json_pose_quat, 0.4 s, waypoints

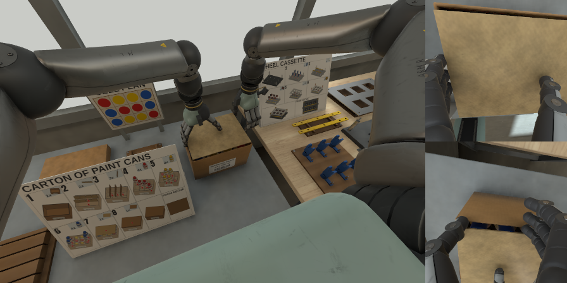R 550 -316 170, -2 1 -100, -98 -22 1, 81, tips 0 -51 145, 23 48 146, 0 48 147, -23 47 147. L 528 -125 177, -2 -11 -99, -1 -99 11, 126, tips 0 75 145, 23 -75 146, 0 -74 146, -23 -74 147. Base. Camera 125 -26 662, 57 -21 -79, -34 -94 0
{"right": {"position": [0.550, -0.316, 0.170], "rotation": [0.001, 0.780, -0.626, -0.010], "gripper": 0.081, "thumb": [0.000, -0.051, 0.145], "index": [0.023, 0.048, 0.146], "middle": [0.000, 0.048, 0.147], "ring": [-0.023, 0.047, 0.147]}, "left": {"position": [0.528, -0.125, 0.177], "rotation": [0.057, 0.998, -0.006, -0.012], "gripper": 0.126, "thumb": [0.000, 0.075, 0.145], "index": [0.023, -0.075, 0.146], "middle": [0.000, -0.074, 0.146], "ring": [-0.023, -0.074, 0.147]}, "base": [0.000, 0.000, 0.000]}

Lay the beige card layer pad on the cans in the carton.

{"right": {"position": [0.548, -0.321, 0.166], "rotation": [0.007, 0.780, -0.626, -0.013], "gripper": 0.080, "thumb": [0.000, -0.049, 0.145], "ring": [-0.023, 0.048, 0.147]}, "left": {"position": [0.528, -0.123, 0.176], "rotation": [0.061, 0.998, -0.007, -0.013], "thumb": [0.000, 0.076, 0.145], "index": [0.023, -0.069, 0.149], "middle": [0.000, -0.071, 0.147], "ring": [-0.023, -0.072, 0.148]}}
